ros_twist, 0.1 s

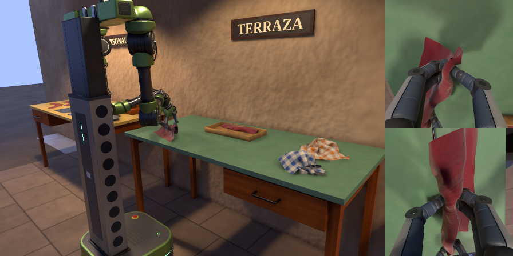R 427 18 858, 0 0 -100, -97 24 0, 0, tips 0 -9 144, 12 9 146, -12 7 146. L 473 162 859, 0 1 -100, 100 -1 0, 0, tips 0 8 145, 12 -8 147, -12 -9 147. Base. Camera -742 -1417 1355, 67 70 -26, 72 -70 -4

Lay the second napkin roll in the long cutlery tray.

right_twist: {linear: {x: 0.005, y: -0.002, z: 0.011}, angular: {x: 0.00, y: 0.00, z: 0.04}}
right_gripper: {position: 0.000}
right_thumb: {thumb_x: 0.000, thumb_y: 0.000, thumb_z: 0.000}
right_index: {index_x: 0.000, index_y: 0.000, index_z: 0.000}
right_middle: {middle_x: 0.000, middle_y: 0.000, middle_z: 0.000}
left_twist: {linear: {x: -0.001, y: 0.001, z: 0.007}, angular: {x: 0.00, y: 0.00, z: 0.00}}
left_gripper: {position: 0.000}
left_thumb: {thumb_x: 0.000, thumb_y: 0.000, thumb_z: 0.000}
left_index: {index_x: 0.000, index_y: 0.000, index_z: 0.000}
left_middle: {middle_x: 0.000, middle_y: 0.000, middle_z: 0.000}
cmd_vel: {linear: {x: 0.000, y: 0.000}, angular: {z: 0.00}}
